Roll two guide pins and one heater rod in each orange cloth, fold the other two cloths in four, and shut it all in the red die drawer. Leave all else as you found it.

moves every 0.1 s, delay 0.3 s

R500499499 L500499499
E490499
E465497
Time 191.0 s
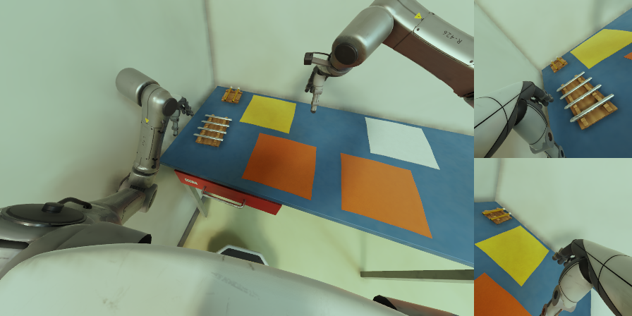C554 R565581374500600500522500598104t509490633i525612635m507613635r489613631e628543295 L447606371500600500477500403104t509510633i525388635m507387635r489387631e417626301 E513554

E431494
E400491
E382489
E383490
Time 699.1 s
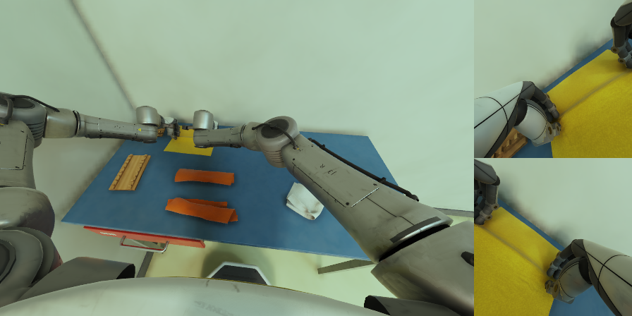C550 R466647404500600501510499599010t517540632i524565634m506568634r489566632e529570320 L417648409501600501490501401010t517459632i524435634m507433634r488435632e380551315 E506550

R502501500t500508498i500496499m500498500r500499500 L501501501t500496499i500501500m500501500r500502500
Rt500508498m500498500r500498500 Lt500493498i500504499
Rt500505498 Lt500495499i500503499r500503500
Rt499504499i500497500m500499501 L500501499t500496499m500501500
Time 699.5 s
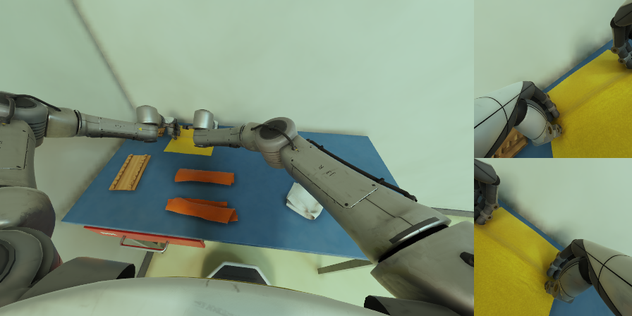C550 R466647405500600500510500599008t517541632i524564634m506567634r489565632e528571320 L417647410501600501490501401013t516463634i525433635m507433635r488434632e380551316 E506550

Rt499504498m500498500r500499500 Lt500493498i499503499m500502500
Rt499504499 Lt500492498i499504499r500501500
Rt500505499i500496499m500498500r500498500 Lt500493498m500502500
Rt499504499 Lt499495499i500503500m500502500r500501500
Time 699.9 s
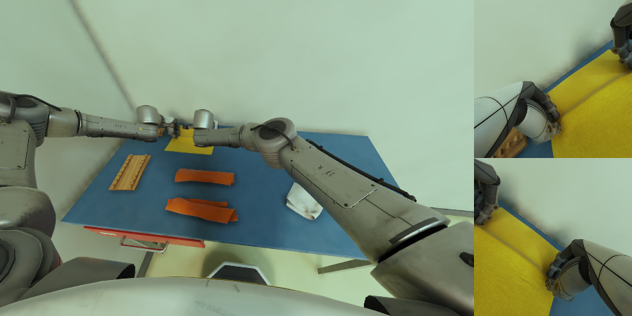C550 R466647405500600501510499599002t518545631i524562634m506565634r489563632e527571319 L417648411501600501490501401006t517458632i525436634m507435634r488437631e381551316 E506550

Rt500505499m500498500 Lt499496499i500503500m500502500r500502500
Rt500505499i499496499m500498500r500499500 Lt499496499m500502500
R502500498t500505499r500499500 Lt499496498i500503499m500503500r500502500
R502498498t500506498i499495499m500498500r500498500 L500498498t500495498i500504499r500502500
R502496498t500506498m500497500 L500495498t500495499
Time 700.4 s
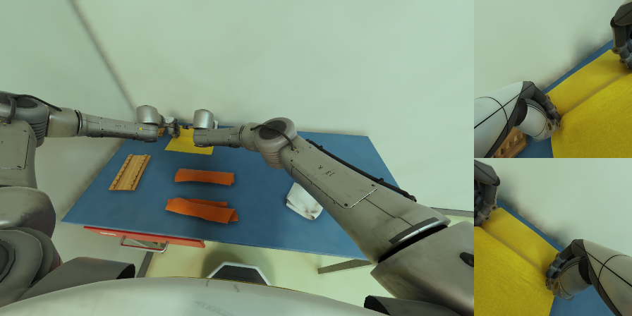C550 R466647405500600501510499599000t518546632i525561634m506563634r489561632e528571319 L417648411501600501490501401000t518452631i524440634m507437634r489439631e381551316 E506550

R502493498t500506497m500497499 L501493499t499495499
R501492497t500506498i499495498r500499500 L501491499t500495499m500502500r500501500
R501491497t500505498m500498499r500499500 L501491498t500495498i499505499r500502500
R502491497t499505499 L501492498t499507503i500498501m500499501
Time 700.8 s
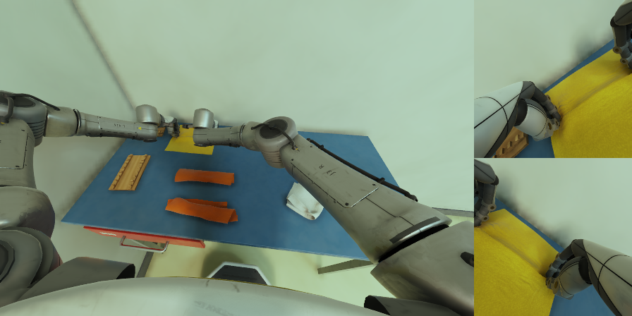C550 R466647404500600500510500599000t518548631i524560634m507561634r489559632e528570319 L417647410501600501490501401000t519451631i525440634m506440634r489441631e381551315 E506550

R502492497t500505499i500495499 L501493498t499504503i500502501m500502501r500505500
R502493498t500505499 L501493499i500504500m500503501r500505500
Rt500505498r500499500 Lt500499501i500505500r500501500
Rt500506498i499494498m500497500r500498500 Lt500498499i500502499m500500499
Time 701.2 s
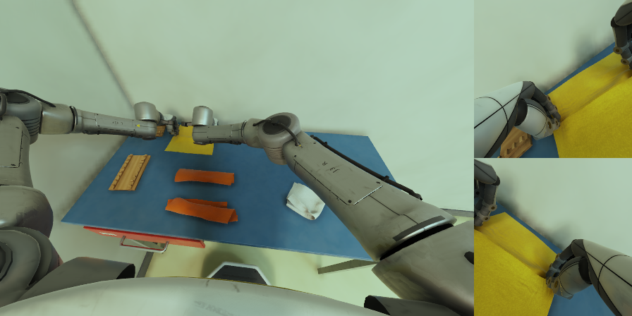C550 R466643404500600500510500599000t518549632i524560634m507560634r489558632e530568321 L417643410501600501490501401000t518455634i525439635m507440635r489444632e380548315 E506550

Rt500506498 Lt501491497i499504498m500502499
Rt500506498 Lt501490496i499505498
R502500498t500507498i499494498r500499500 L503500497t500496498i499502499m499500500r500497500
R502501498t500507497m500497499 L504501495t500501500i500501500m500499500r500497500
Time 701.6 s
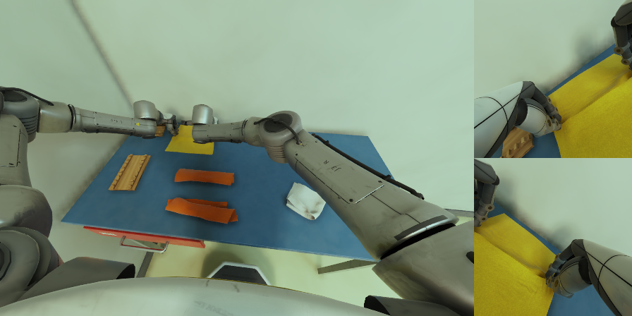C550 R466642404500600500510500599000t518549632i525559635m507560634r489557632e530567321 L417643410501600501490501401000t518455635i525442635m507443635r489445632e380547315 E506550

R502502498t500507497i499493498 L503502495t499509500i500496500m500494500r500493500
R501502497t500507497r500499500 L502502497t498512500i500492500m500491500r500490500
R501502497t500507497 L502502498t498513500i500489500m500488500r500489500
R502502498t500508497 L501502498r500492500
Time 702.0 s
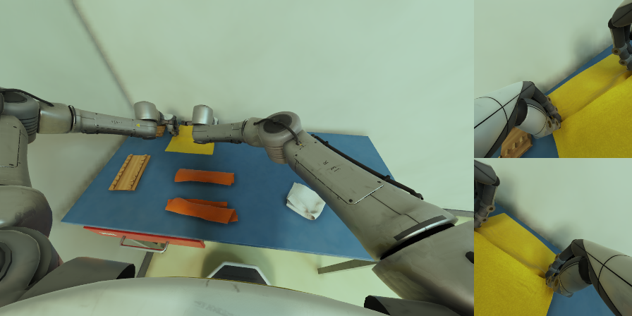C550 R466643404500600500510500599000t518549632i525559635m507559635r489556632e530568321 L418643409501600501490501401000t518454634i525442635m506443635r489442631e380548315 E506550

R503502498t500508497 L501502498
R502502498t500508497 L501503498
R502502498t500508497 L501503498
R501502497t500508497 L501502499
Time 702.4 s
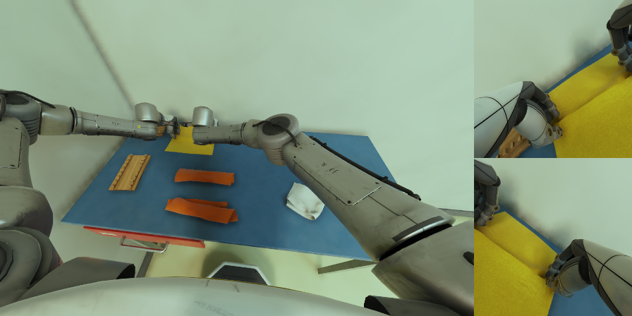C550 R466645404500600500510500599000t518549632i525559635m507559635r489555632e529569320 L418644409501600501490501401020t516467634i525431635m506431635r488431631e380549315 E506550

R501502497t500508497 L501502499
R502502498t500508497 L501502499
R502502498t500508497 L501502499
R501501497t500507497 L501502498t500502500i500498500m500498500r500498500
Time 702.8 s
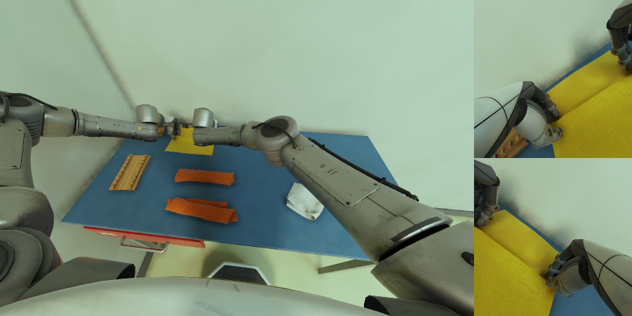C550 R466646404500600500510500599000t518549632i525559635m507559635r489555632e529570320 L418646409501600501490501401022t516468634i525431635m506430635r488430631e380550315 E506550

R501500496t499502499i499497498m500499499r500503500 L501501497
R501500495t499496501i500500499m500501500r500505500 Lt499503500i500497500r500497500
R501500495t498488502i500506500m500506500r500510500 L500500497t499504500i500496500m500498500
R501500495t498490503i500503501m500503501r500505500 L500500496t499505501i500496501m500498501r500497500
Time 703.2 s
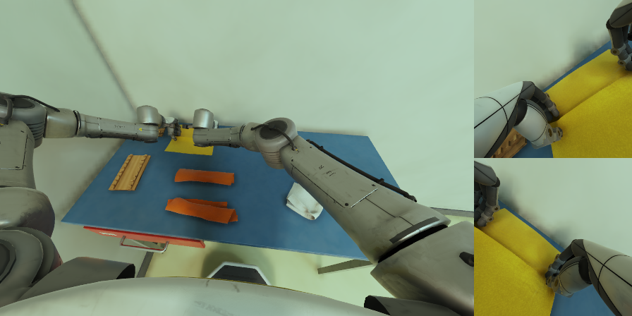C550 R466647404500600500510500599000t518549632i525559635m507559635r489555632e528571319 L418647409501600501490501401022t515468634i525430635m506429635r488429631e380551315 E506550

Rt497486502i500505501m500506501r500506500 Lt499506501i500495501m500497501r500497500
R502500495t498488502m500502501r500502500 L501500497t499506500i500495500m500497500r500497500
R502501495t497485501i500505500m500505500r500506500 L501501497t499506500i500495500m500496500r500497500
R502501496t498490501i500501500m500501500r500501500 L500501496t499503500i500497500m500498500r500499500
